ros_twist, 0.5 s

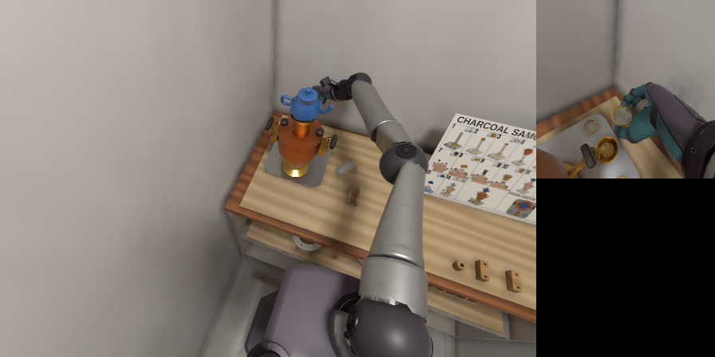R 759 290 149, -28 37 -89, 82 57 -2, 36, tips 15 19 124, 24 72 125, 6 70 125, -10 43 56, -22 42 51. Base. Camera 8 178 855, 48 18 -86, 35 -94 0

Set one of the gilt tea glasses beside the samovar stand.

twist: {linear: {x: -0.061, y: 0.074, z: -0.025}, angular: {x: -0.01, y: 0.01, z: 0.18}}
gripper: {position: 0.022}
thumb: {thumb_x: 0.000, thumb_y: 0.000, thumb_z: 0.000}
index: {index_x: 0.000, index_y: 0.000, index_z: 0.000}
middle: {middle_x: 0.000, middle_y: 0.000, middle_z: 0.000}
ring: {ring_x: 0.000, ring_y: 0.000, ring_z: 0.000}
little: {little_x: 0.000, little_y: 0.000, little_z: 0.000}
cmd_vel: {linear: {x: 0.000, y: 0.000}, angular: {z: 0.000}}
